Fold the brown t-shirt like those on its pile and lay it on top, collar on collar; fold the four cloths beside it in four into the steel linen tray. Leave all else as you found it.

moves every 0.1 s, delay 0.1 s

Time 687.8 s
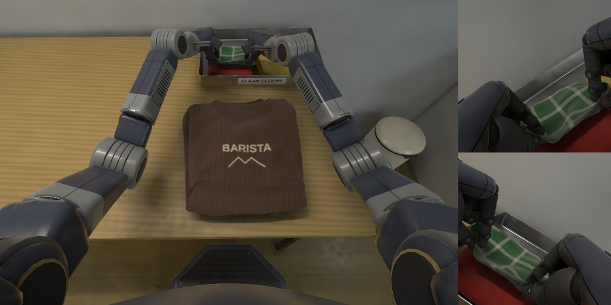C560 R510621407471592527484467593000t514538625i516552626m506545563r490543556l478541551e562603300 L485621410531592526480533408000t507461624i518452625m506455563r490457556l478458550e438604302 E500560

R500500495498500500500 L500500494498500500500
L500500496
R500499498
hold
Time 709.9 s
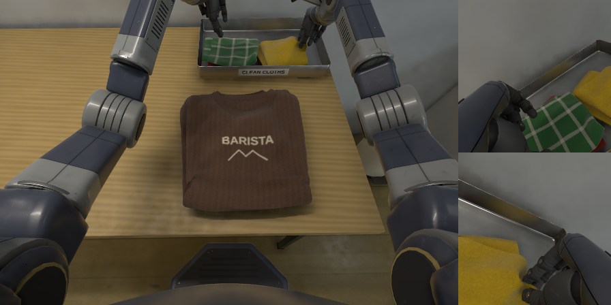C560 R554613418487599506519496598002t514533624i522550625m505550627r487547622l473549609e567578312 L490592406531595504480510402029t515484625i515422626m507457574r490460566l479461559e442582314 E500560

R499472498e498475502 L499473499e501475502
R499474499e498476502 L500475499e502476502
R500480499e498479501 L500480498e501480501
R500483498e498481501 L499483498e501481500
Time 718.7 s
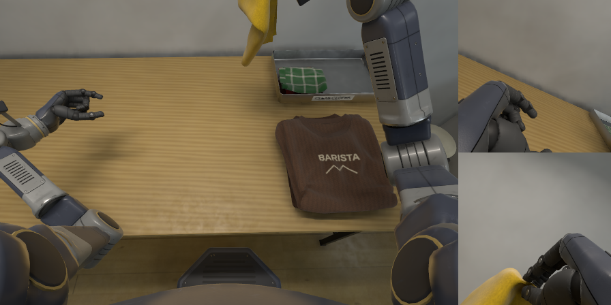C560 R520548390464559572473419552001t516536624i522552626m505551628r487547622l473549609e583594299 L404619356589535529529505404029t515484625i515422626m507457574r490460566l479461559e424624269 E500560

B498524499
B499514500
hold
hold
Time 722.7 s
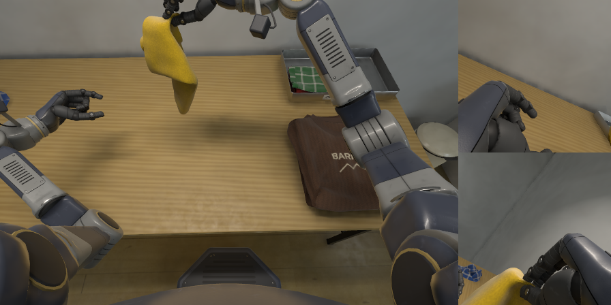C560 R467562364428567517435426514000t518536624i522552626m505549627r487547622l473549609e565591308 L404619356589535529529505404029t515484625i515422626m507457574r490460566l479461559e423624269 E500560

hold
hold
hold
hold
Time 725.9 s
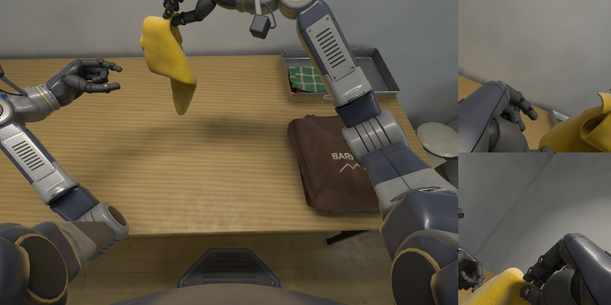C560 R467562364428567517435426514000t518536624i522552626m505549627r487547622l473549609e565591308 L429592357597519512512504401024t515480624i515426625m506457575r490460566l479461560e426623273 E500560

L519480500501504496500
L515484499501503497500
L511489499500502498500
L506494499
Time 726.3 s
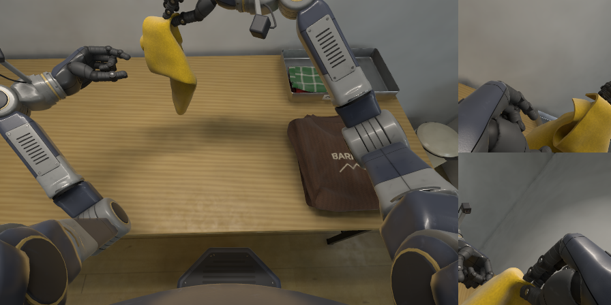C560 R467562364428567517435426514000t518536624i522552626m505549627r487547622l473549609e565591308 L435585357599514508507505400024t515480624i515426625m506457575r490460566l479461560e427622275 E500560

hold
L500499499
hold
L501499499
L504499499500502500500t500494500i500505500m500500499r500500499l500500499
L509500499499504500500t500498500i500502500
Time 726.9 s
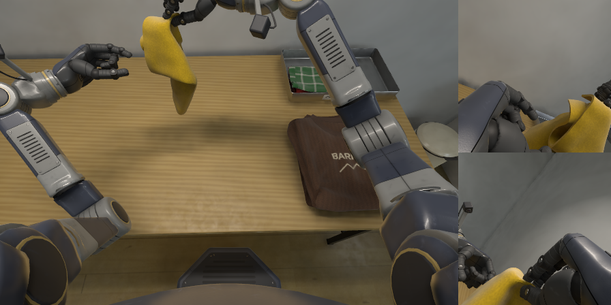C560 R467562364428567517435426514000t518536624i522552626m505549627r487547622l473549609e565591308 L436584357599514507507504400024t515480624i515426625m506457575r490460566l479461560e427622276 E500560

L514500499498506500500t500493499i500506499
L517500500498507500500t500502500i500499500
L520499500498507500500m500500501r500500501
L522500499498506500500
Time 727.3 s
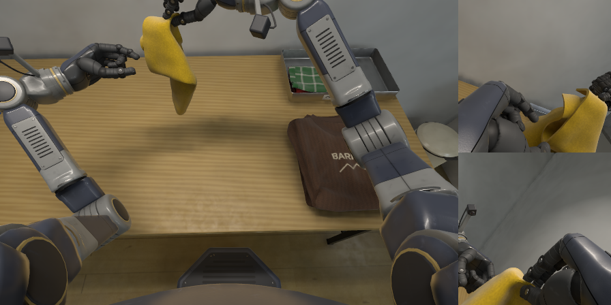C560 R467562364428567517435426514000t518536624i522552626m505549627r487547622l473549609e565591308 L442585357599514498498502400018t515476624i515430625m506457574r490460566l478461559e427621277 E500560

L521501498
L519502497499501500500
L515501497
L511501498
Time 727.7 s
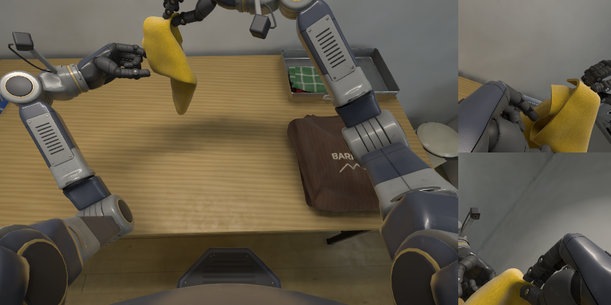C560 R467562364428567517435426514000t518536624i522552626m505549627r487547622l473549609e565591308 L450586356599514493493500400021t515479624i515428625m506457575r490460566l478461559e430622276 E500560

hold
R500499499
hold
hold
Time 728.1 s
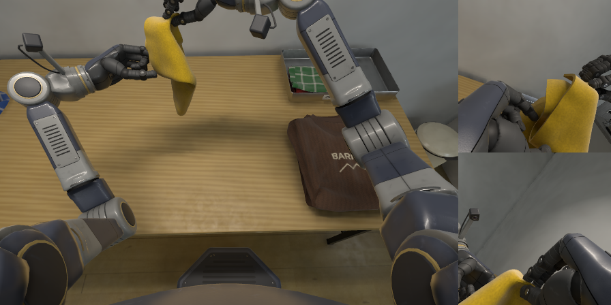C560 R467562364428567516435426514000t518536624i522552626m505549627r487547622l473549609e565591308 L452586356599514493493500400021t515479624i515428625m506457575r490460566l478461559e430623276 E500560

hold
hold
hold
hold
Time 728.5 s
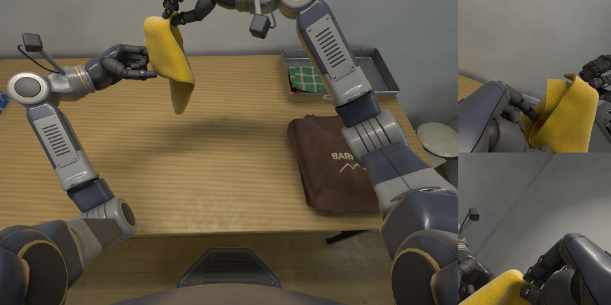C560 R467562364428567517435426514000t518536624i522552626m505549627r487547622l473549609e565591308 L452586356599514493493500400021t515479624i515428625m506457575r490460566l478461559e430623276 E500560

hold
hold
hold
hold
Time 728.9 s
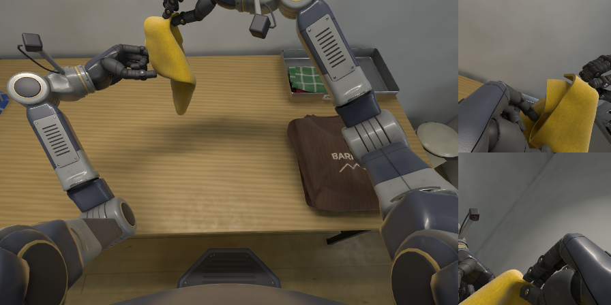C560 R467562364428567517435426514000t518536624i522552626m505549627r487547622l473549609e565591308 L452586356599514493493500400021t515479624i515428625m506457575r490460566l478461559e430623276 E500560

hold
hold
hold
hold
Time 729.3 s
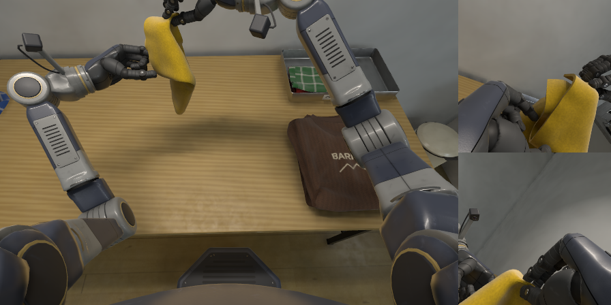C560 R467562364428567517435426514000t518536624i522552626m505549627r487547622l473549609e565591308 L452586356599514493493500400021t515479624i515428625m506457575r490460566l478461559e430623276 E500560

hold
hold
hold
Lt500495500i500504500
L501499498
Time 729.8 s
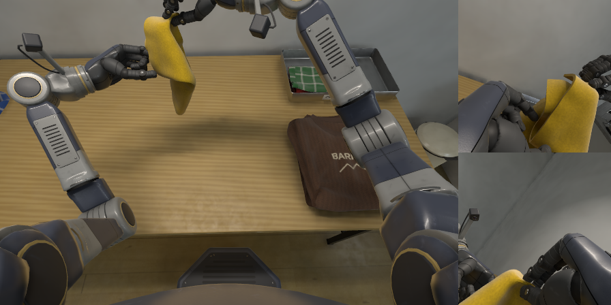C560 R467562364428567517435426514000t518536624i522552626m505549627r487547622l473549609e565591308 L452586356599514493493500400020t515478624i515428625m506457575r490460566l478461559e430623276 E500560

Li500504500
Lt500496500i500504500
L501500499i500504500
Lt500497500i500504500
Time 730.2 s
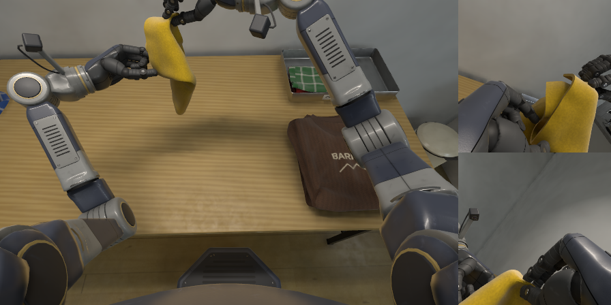C560 R467562364428567517435426514000t518536624i522552626m505549627r487547622l473549609e565591308 L452586356599514493493500400012t515472624i515434625m506457575r490460566l478461559e430623276 E500560

Lt500497500i500504500
L501499499t500496500i500504500
Li500504500
L502499498t500496500i500505500
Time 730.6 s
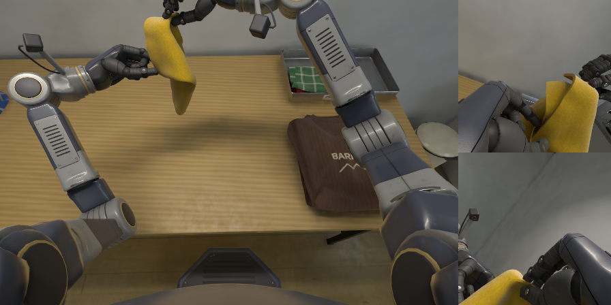C560 R467562364428567517435426514000t518536624i522552626m505549627r487547622l473549609e565591308 L452586356599514493493500400006t515468624i516438625m506457575r490460566l478461559e430623276 E500560

Lt499496500i500505500
Lt500496500i501505500
Lt500496500i501505500
L501499499t500496500i501505500
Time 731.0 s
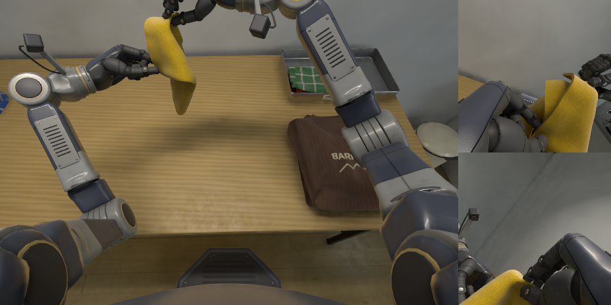C560 R467562364428567517435426514000t518536624i522552626m505549627r487547622l473549609e565591308 L453586356599514493493500400000t515464624i516444626m506457575r490460566l478461559e431623275 E500560

Lt500496500i500505500
L502499498t500495500i501505499
Lt500494500i501507499
Lt500493499i501507498
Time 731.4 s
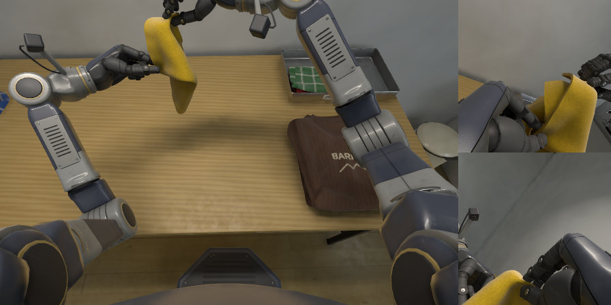C560 R467562364428567517435426514000t518536624i522552626m505549627r487547622l473549609e565591308 L453586356599514493493500400000t515462625i517445626m506457575r490460566l478461559e431623275 E500560

Lt500492497i501509497m500500499r500500499
L501500498t501483494i502517494m500500497r500500497l501500498
Lt502476490i504523490
L502499499t502474490i504523490m500500497r500500497l501499497
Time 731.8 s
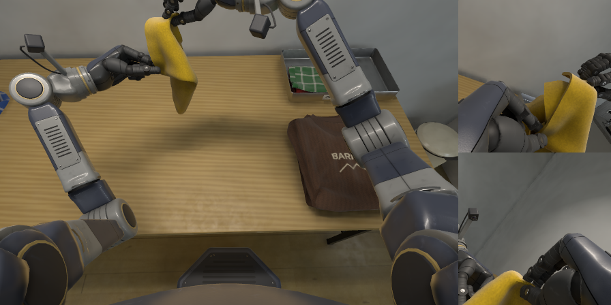C560 R467562364428567517435426514000t518536624i522552626m505549627r487547622l473549609e565591308 L453586356599514493493500400000t515463625i516448626m506457572r490460564l479461558e431623275 E500560

Lm500500497r500500497
Lm500500497r500500497l500500498
Lm500500497r500500497l500500498
Lm500500497r500500497l500500498
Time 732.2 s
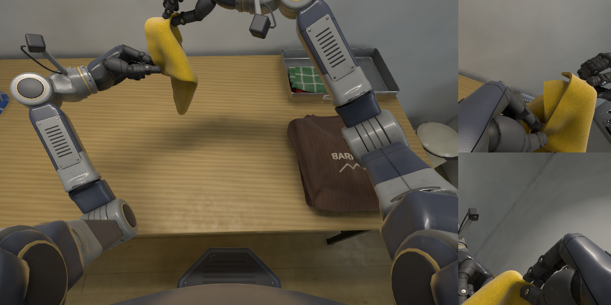C560 R467562364428567517435426514000t518536624i522552626m505549627r487547622l473549609e565591308 L454586356599514493493500400000t515462625i517448626m506457569r490460561l479460555e431623275 E500560

Lm500500497l500499498
Lm500500497r500499497l500499498
Lm500500497l500499498
Lm500499498l500499498
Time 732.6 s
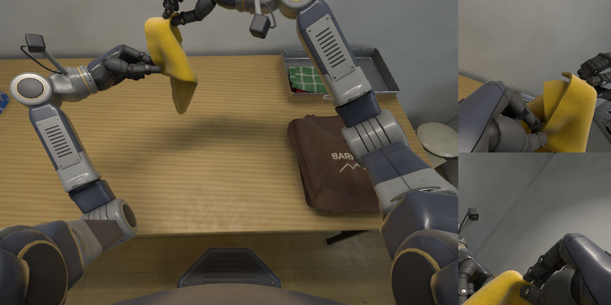C560 R467562364428567517435426514000t518536624i522552626m505549627r487547622l473549609e565591308 L453586356599514493493500400000t515462625i517448626m506457565r490460558l478459552e431623275 E500560

R501500498 L500499498m500499498r499499499
R503501496499502500500 L500499497501500502500m500499499
R505503495498504500500 L501499496502499505500m500499499r500498499
R508506493498505499500 L502499494503499507500
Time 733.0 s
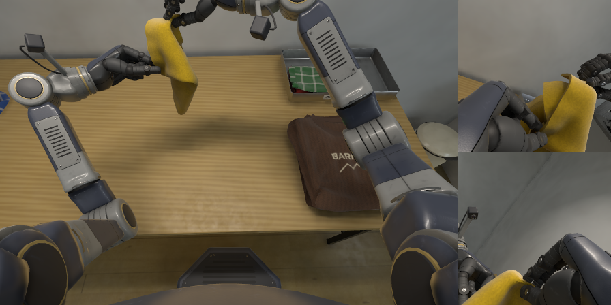C560 R468563363428567518435426517000t518536624i522552626m505549627r487547622l473549609e567592307 L453586355598517494494501400000t515462625i517448626m506455563r490459557l478458551e431623275 E500560

R510508491497506499500e515505492 L502499493504499508500
R511509490496508499500 L503499493505499510500
R512509490496509499500 L504499492505499511500
R512509489496508499500 L504499492505498511500
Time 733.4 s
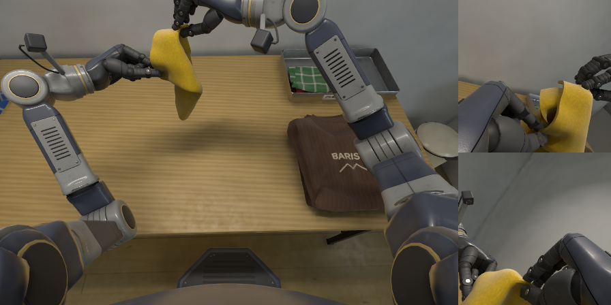C560 R472567360431569522437428529000t518536624i522552626m505550627r487547622l473549609e573595303 L454586353595531497495507400000t515462625i517448626m506455563r490457556l478459551e430623274 E500560

R512510489495508499500 L504499492505498511500
R512510489495509499500 L504498493505499511500
R512510490496509499500 L505498493505499511500
R512510490496508498500 L505498492505499511500
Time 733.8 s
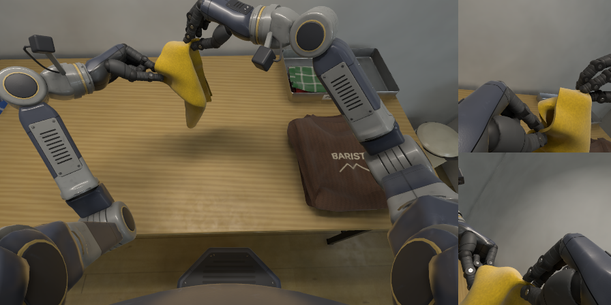C560 R478572356435572526440431542000t518536624i522552626m505550627r487547622l473549609e578599297 L456587350588547503496513401000t515462625i517448626m506455563r490457556l478459551e430624274 E500560

R512510489495508498500 L506499492505499511500
R511510489495509499500 L506499493505498511500
R511510490496509499500 L507498493505498511500
R511510490496508499500 L508498493505499511500
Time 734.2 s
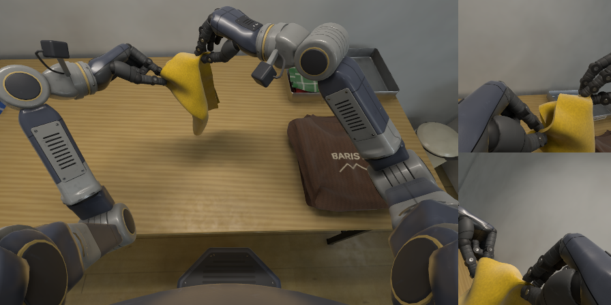C560 R483576352440575529446436554000t517536624i522552626m505550627r487547622l473549609e580604292 L458587348579560509496520402000t515462625i517448626m506455563r490457556l478459551e430624273 E500560

R512510490496509499500 L510498493505499511500
R512510490495509499500 L511498493505499511500
R512510490495509498500 L511499493505499511500
R511510490496508498500 L511499493505498510500
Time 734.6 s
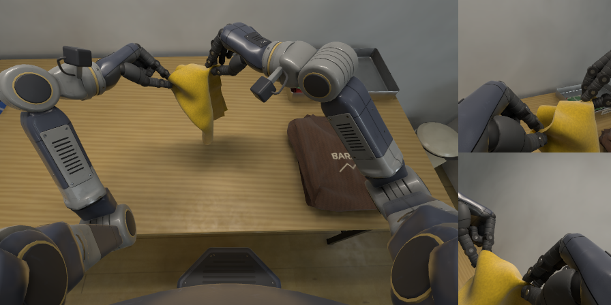C560 R488581349446578532453440565000t517536624i522552626m505550627r487547622l473549609e579609286 L462587345568572515493526404000t515462625i517448626m506455563r490457556l478459551e431624273 E500560

R511510489496508499500 L511499492505498510500
R511510489495509499500 L511499492505499511500
R511509490495509499500e499507490 L511499492505499511500
R511510491496509498500e499506490 L512499492505499511500
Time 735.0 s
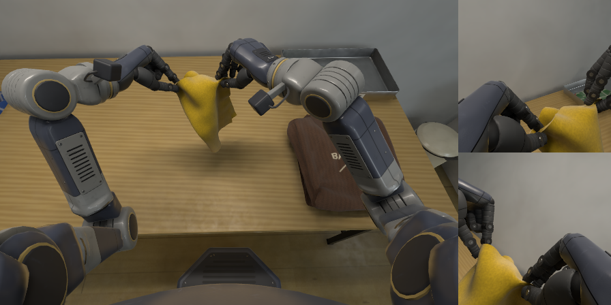C560 R493586345451580533461446575000t516536624i522551626m505550627r487547622l473549609e578614280 L466587343555580522491532406000t515462625i517448626m506455563r490457556l478459551e432624273 E500560

R512510490496509498500e497508489 L513499492504498511500
R511510490496508499500e496509489 L514499492504498511500
R511510490495508499500 L515500492505499511500
R511510490495509498500 L515500492505499511500
